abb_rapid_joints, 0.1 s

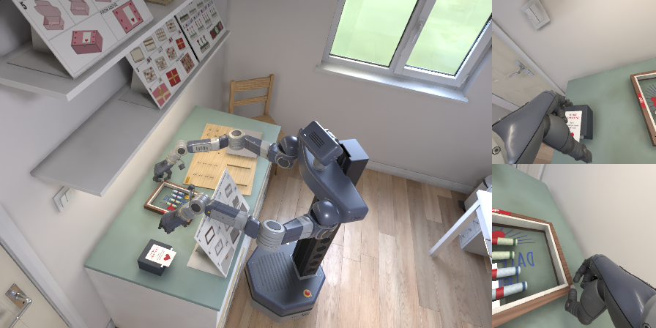R joints 40 83 -88 35 98 -47 -21, 715 -388 25, 4 1 -100, 98 18 4, 5, tips 17 32 106, 18 61 108, 7 43 73, -10 41 64, -21 39 59. L joints 13 111 -106 53 99 -56 41, 692 41 202, 1 -14 -99, -100 8 -2, 64, tips 15 7 125, 15 -101 125, 6 -44 74, -9 -40 66, -21 -40 60. Torso joints 473. Base. Camera 694 877 1422, -24 -67 -70, -96 25 9
T_ROB_R: MoveAbsJ [40.1,82.7,-88.5,34.8,98.0,-47.1,-21.2], vmax, fine, tool0;
T_ROB_R: g_MoveTo 4.7;
T_ROB_R: Set_thumb [17.5,32.5,106.4];
T_ROB_R: Set_index [17.9,61.3,108.1];
T_ROB_R: Set_middle [6.6,43.1,73.4];
T_ROB_R: Set_ring [-9.9,41.0,64.1];
T_ROB_R: Set_little [-21.5,39.1,58.8];
T_ROB_L: MoveAbsJ [12.9,111.4,-105.8,52.9,99.3,-55.6,40.6], vmax, fine, tool0;
T_ROB_L: g_MoveTo 64.1;
T_ROB_L: Set_thumb [15.0,6.9,124.6];
T_ROB_L: Set_index [15.2,-100.7,125.3];
T_ROB_L: Set_middle [6.3,-43.5,74.3];
T_ROB_L: Set_ring [-9.5,-40.3,66.5];
T_ROB_L: Set_little [-21.2,-39.5,59.6];
Set_torso [473.0];
Set_base [0.0,0.0,0.0];

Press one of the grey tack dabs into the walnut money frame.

T_ROB_R: MoveAbsJ [39.7,83.7,-88.6,34.2,98.0,-49.3,-20.7], vmax, fine, tool0;
T_ROB_R: g_MoveTo 4.8;
T_ROB_R: Set_thumb [17.4,32.1,106.4];
T_ROB_R: Set_index [18.0,60.9,108.0];
T_ROB_R: Set_middle [6.6,43.3,73.7];
T_ROB_R: Set_ring [-9.9,41.0,65.2];
T_ROB_R: Set_little [-21.2,39.3,58.9];
T_ROB_L: g_MoveTo 63.5;
T_ROB_L: Set_thumb [15.7,6.9,124.3];
T_ROB_L: Set_index [15.2,-100.7,125.5];
T_ROB_L: Set_middle [6.3,-43.7,74.6];
T_ROB_L: Set_little [-21.1,-39.6,59.7];
Set_base [0.0,-0.1,0.0];
